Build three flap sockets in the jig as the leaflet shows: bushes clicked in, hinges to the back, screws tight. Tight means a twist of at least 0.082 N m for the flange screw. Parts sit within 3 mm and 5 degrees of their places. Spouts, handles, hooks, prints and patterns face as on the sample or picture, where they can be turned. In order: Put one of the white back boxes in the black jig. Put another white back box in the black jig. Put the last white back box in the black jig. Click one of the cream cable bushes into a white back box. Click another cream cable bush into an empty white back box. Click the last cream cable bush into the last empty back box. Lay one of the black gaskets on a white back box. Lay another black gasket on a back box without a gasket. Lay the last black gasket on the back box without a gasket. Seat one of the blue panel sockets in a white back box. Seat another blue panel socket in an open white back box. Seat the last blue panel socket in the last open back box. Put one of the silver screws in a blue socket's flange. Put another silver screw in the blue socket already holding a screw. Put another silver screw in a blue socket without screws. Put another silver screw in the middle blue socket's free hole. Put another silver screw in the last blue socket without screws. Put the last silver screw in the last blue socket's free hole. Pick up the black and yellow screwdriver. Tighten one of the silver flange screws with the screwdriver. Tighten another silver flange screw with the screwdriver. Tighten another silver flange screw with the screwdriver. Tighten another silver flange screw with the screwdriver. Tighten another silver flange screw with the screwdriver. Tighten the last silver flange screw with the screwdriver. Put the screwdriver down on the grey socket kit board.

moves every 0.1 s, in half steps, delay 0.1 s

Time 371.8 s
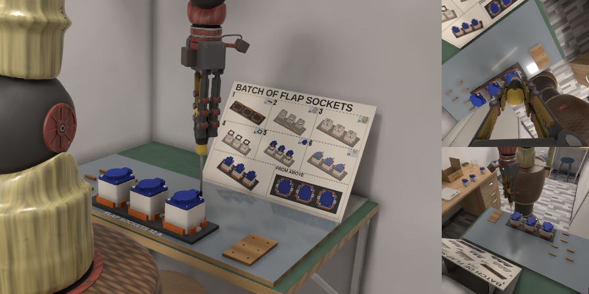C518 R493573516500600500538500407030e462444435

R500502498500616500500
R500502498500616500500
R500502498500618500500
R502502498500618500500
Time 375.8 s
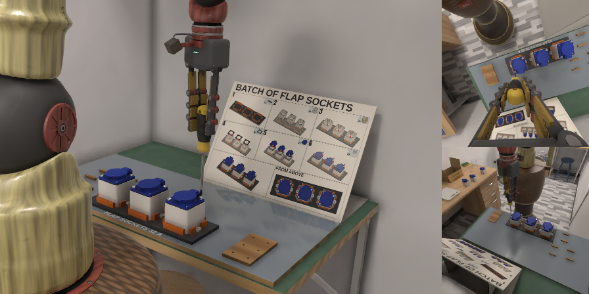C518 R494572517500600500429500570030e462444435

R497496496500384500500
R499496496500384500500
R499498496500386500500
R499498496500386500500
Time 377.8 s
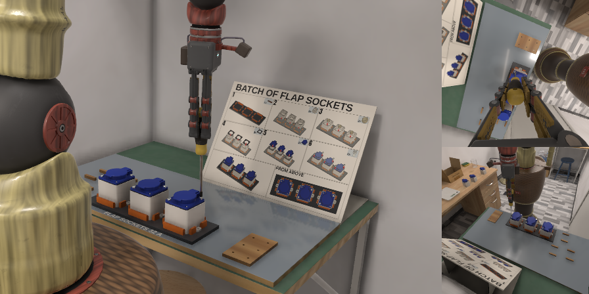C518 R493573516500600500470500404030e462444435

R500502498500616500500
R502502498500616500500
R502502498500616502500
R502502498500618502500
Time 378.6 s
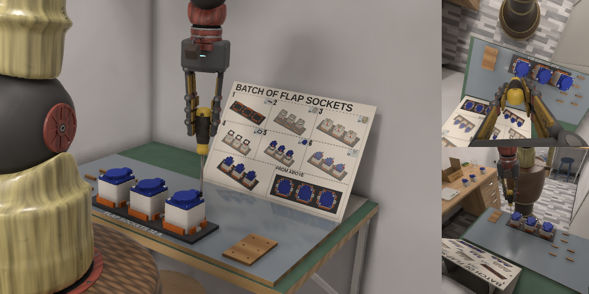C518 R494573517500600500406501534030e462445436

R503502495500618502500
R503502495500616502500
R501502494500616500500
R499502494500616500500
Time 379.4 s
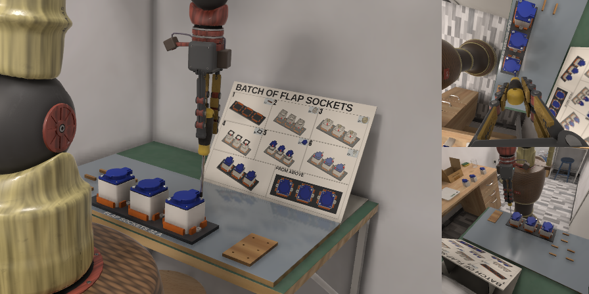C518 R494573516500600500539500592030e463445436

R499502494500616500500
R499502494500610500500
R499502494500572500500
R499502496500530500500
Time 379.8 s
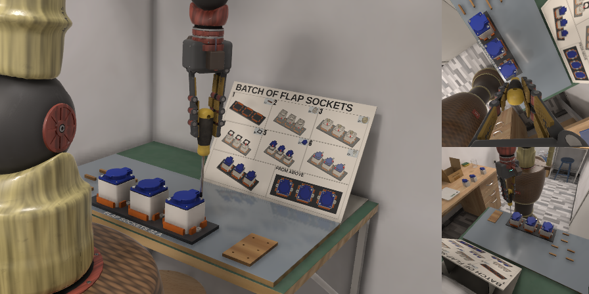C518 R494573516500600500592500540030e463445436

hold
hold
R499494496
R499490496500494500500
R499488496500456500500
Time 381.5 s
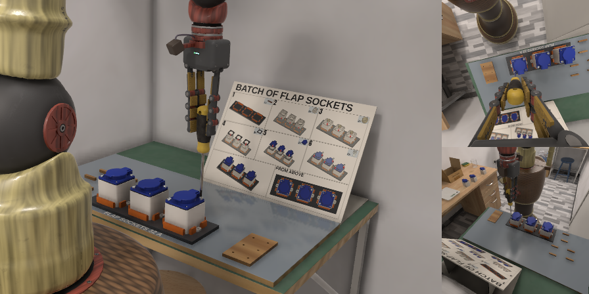C518 R494572516500600500422500563030e462444435

R499496496500384500500
R499496496500384500500
R499496496500386500500
R499496494500386500500
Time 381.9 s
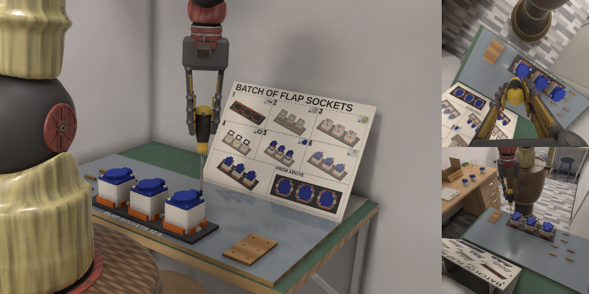C518 R493572516500600500401500487030e462444435

R499498494500384500500
R499496496500384502500
R501496496500386500500
R501496496500386500500
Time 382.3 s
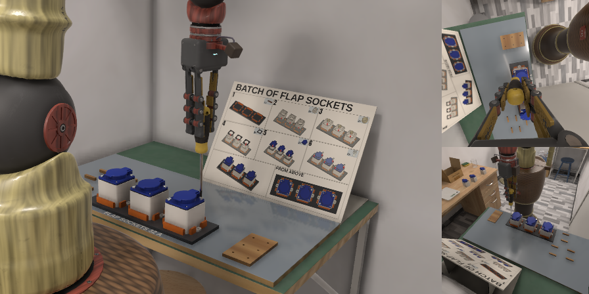C518 R493572516500600500441500419030e462444435

R501498494500384500500
R501496496500384500500
R501496496500392500500
R501502496500430500500
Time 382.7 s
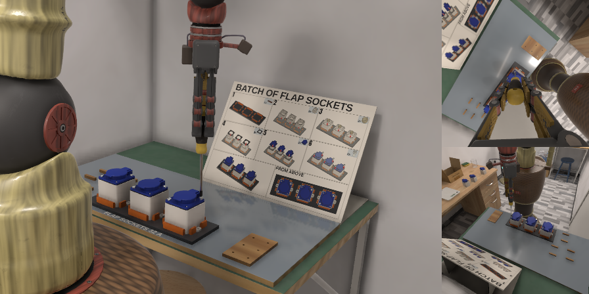C518 R493572516500600500518500402030e462444435

R501508496500478500500
R499508496500540500500
R500502498500586500500
R500502498500612500500
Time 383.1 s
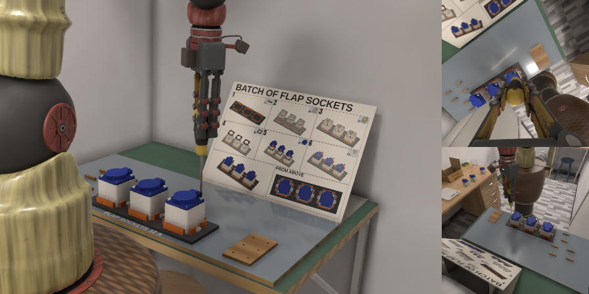C518 R493573516500600500537500407030e462444435

R500502498500616500500
R500502498500616500500
R502502498500616500500
R502502498500618500500
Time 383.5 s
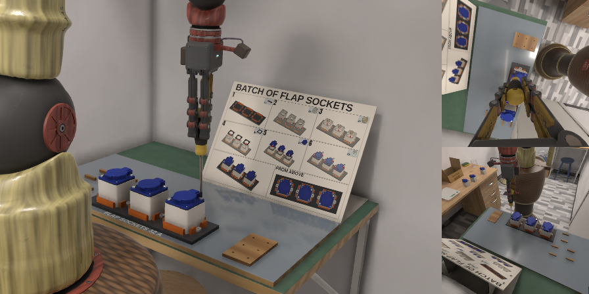C518 R493573516500600500461500408030e462444436

R502502498500618500500
R502502498500618500500
R502502498500616500500
R501502496500616500500
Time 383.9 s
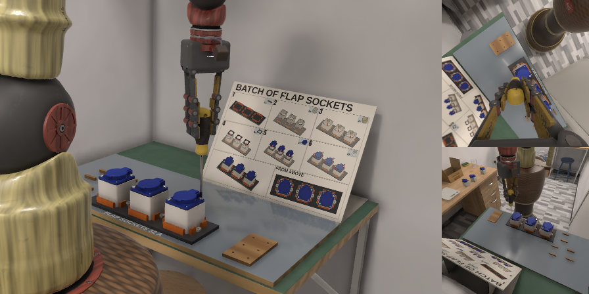C518 R493573517500600500406500465030e462445436

R501502496500618500500
R503502495500618500500
R503502495500618500500
R503502495500616500500
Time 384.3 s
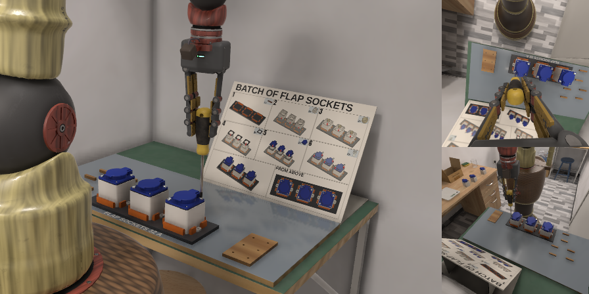C518 R494573517500600500410500543030e462445436

R501502496500616500500
R501502494500618500500
R501502494500618500500
R501502494500618500500
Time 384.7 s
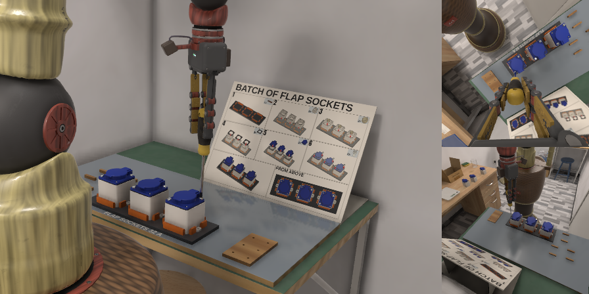C518 R494573517500600500469500595030e463445436

R501502494500616500500
R499502494500616500500
R499502494500616500500
R499502494500618500500
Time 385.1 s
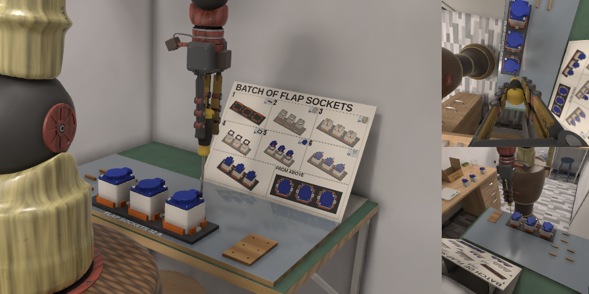C518 R494573516500600500547500588030e463445436

R499502494500610500500
R499502494500572500500
R499502496500530500500
hold
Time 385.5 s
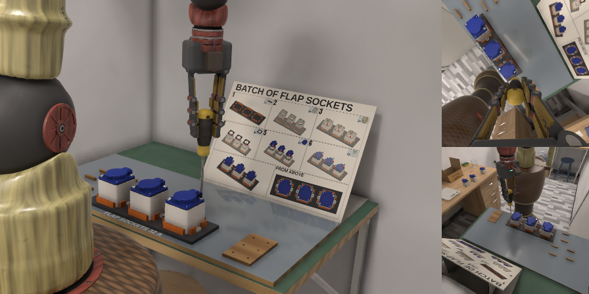C518 R494573516500600500593500537030e462445436

R499502496500502500500
hold
hold
R501494496
R501490496500494502500
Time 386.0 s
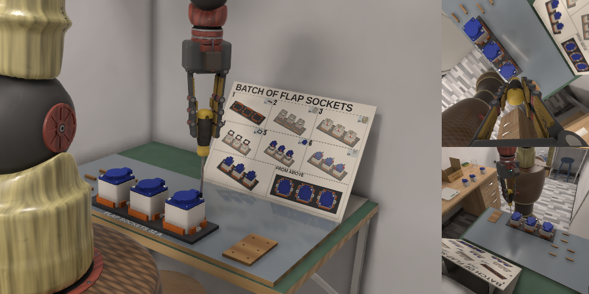C518 R494573516501600500594500535030e462445436

R502488498500456500500
R500490498500414500500
R500494498500390500500
R500496498500386500500
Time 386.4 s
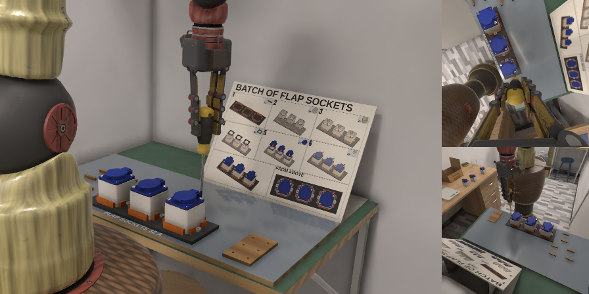C518 R494572516500600500573500568030e462444435

R502496500500386500500
R500496500500384500500
R500496498500384502500
R500496498500384502500
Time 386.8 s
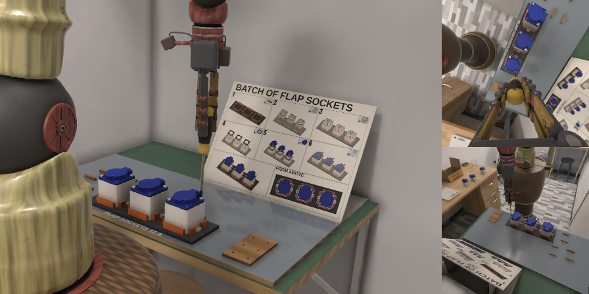C518 R494572516500600500501500600030e462444435

R500496498500386500500
R500496498500386500500
R498496498500386500500
R499496496500384500500
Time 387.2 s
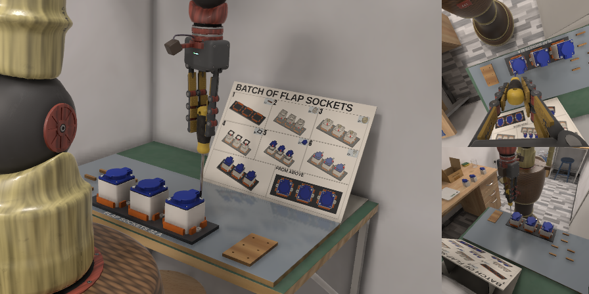C518 R494572516500600500429500570030e462444435

R499496496500384500500
R499496496500384500500
R499496496500386500500
R499498496500386500500
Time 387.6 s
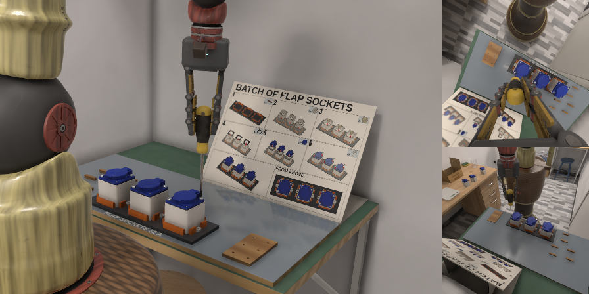C518 R493572516500600500400500497030e462444435

R499498496500386500500
R499496494500384500500
R499496494500384500500
R501496494500384502500
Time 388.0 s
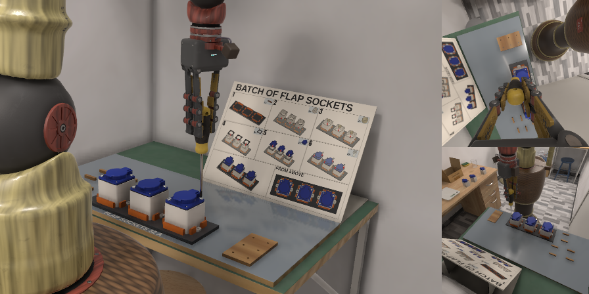C518 R493572516500600500433500426030e462444435

R501496496500386502500
R501496496502386500500
R501496496502384500500
R501498496500392500500
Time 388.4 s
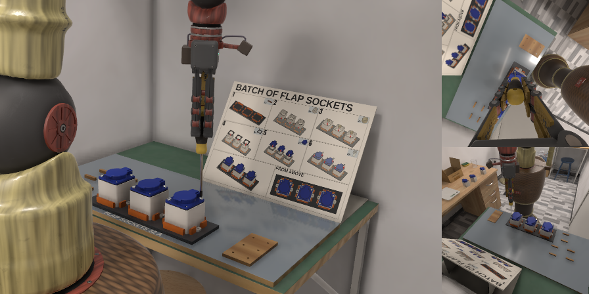C518 R493572516500600500507500400030e462444435

R502502498500430500500
R502508498500478500500
R499506496500538500500
R499504496500584500500
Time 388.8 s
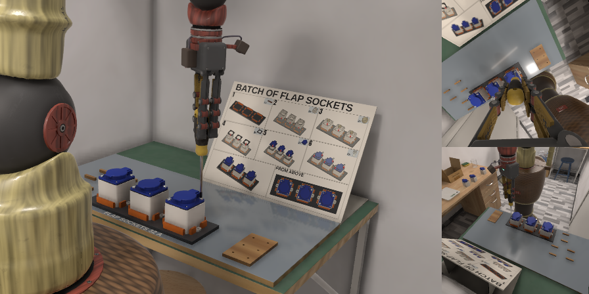C518 R493573516500600500544500410030e462444435

R500502498500608500500
R500502498500612500500
R500502498500612500500
R500502498500612500500
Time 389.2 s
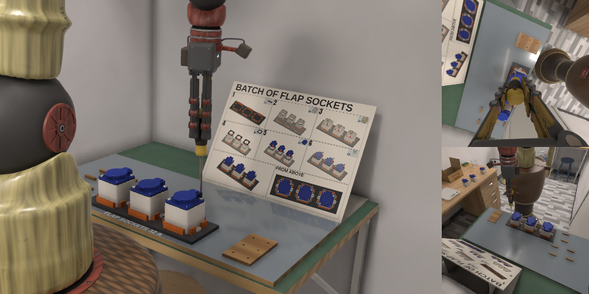C518 R493573516500600500473500404030e462445436

R502502498500614500500
R502502498500614500500
R501502496500614500500
R501502496500612500500
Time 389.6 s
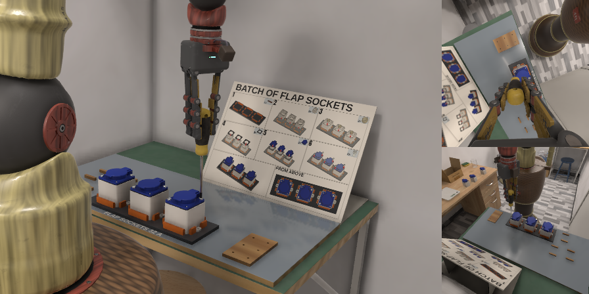C518 R493574517500600500413500451030e462445436

R501502496500612500500
R501502496500612500500
R501502496500614500500
R503502495500614500500
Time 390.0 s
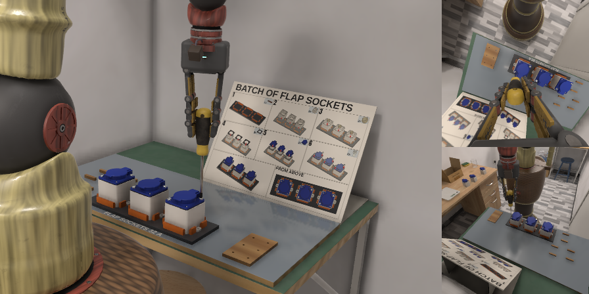C518 R494574517501600500403501526030e462445436

R503502495500614502500
R503502495500614502500
R501502494500614500500
R501502494500614500500
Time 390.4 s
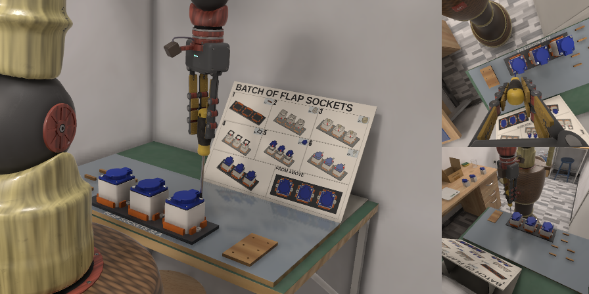C518 R494574517500600500450500587030e463445436

R499502494500614500500
R501502494500614500500
R501502494500614500500
R501502494500614502500
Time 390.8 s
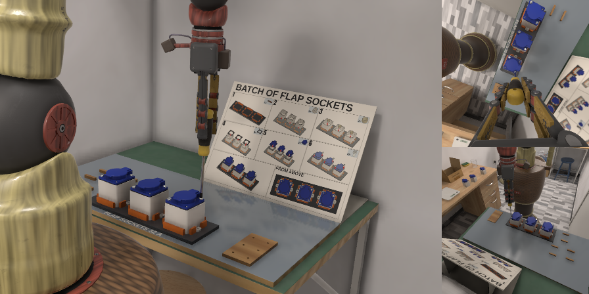C518 R494574516500600500525500597030e463445436

R499502494500616500500
R499502494500616500500
R497502495500616500500
R499502494502608500500
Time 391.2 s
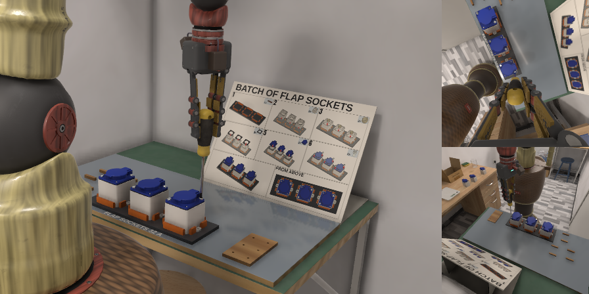C518 R494574516500600500585500552030e463445436

R499502494502572500500
R499502496500534500500
hold
hold
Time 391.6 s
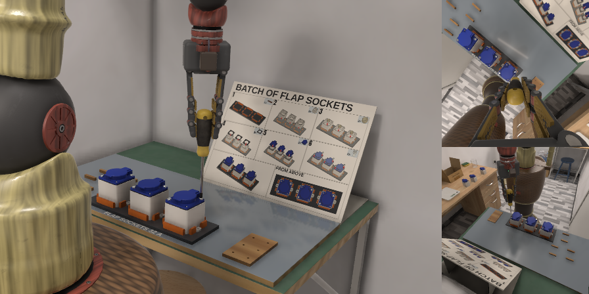C518 R494574516501600500599500515030e462445436

hold
R501502496502494502500
R501500496502486502500
R501492496500488500500
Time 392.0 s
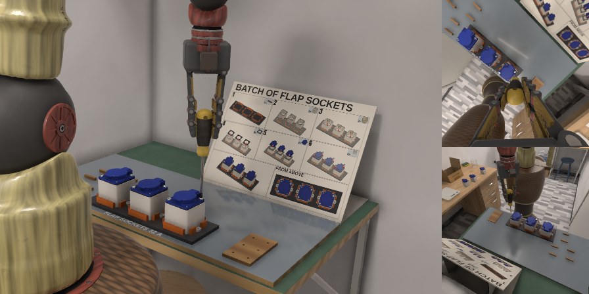C518 R494574516500600500598500517030e462445436

R504484497500494500500
R522486499
R547494500
R577508504
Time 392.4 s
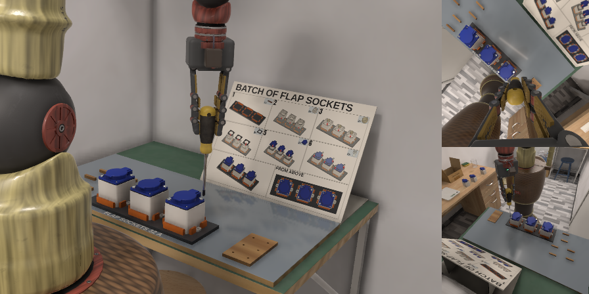C518 R497572516500600500598500522030e463444435

R598514510
R604520509
R595518507502498498500
R575512505502492498500
